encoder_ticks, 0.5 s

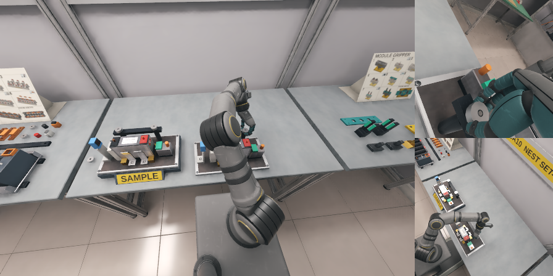R joints 144 -46 120 82 13 98 130, 433 -79 114, 1 1 -100, -91 -42 -1, 20, tips 11 20 104, 20 53 105, 3 52 105. Torso joints 519. Base. Head -6 53. Camera 14 151 633, 60 -6 -80, -10 -100 0
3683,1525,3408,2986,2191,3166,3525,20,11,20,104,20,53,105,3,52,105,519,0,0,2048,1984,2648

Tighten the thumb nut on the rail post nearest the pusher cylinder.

3715,1499,3399,2955,2251,3221,3598,5,18,49,93,17,34,97,4,44,101,519,0,0,2048,1984,2648
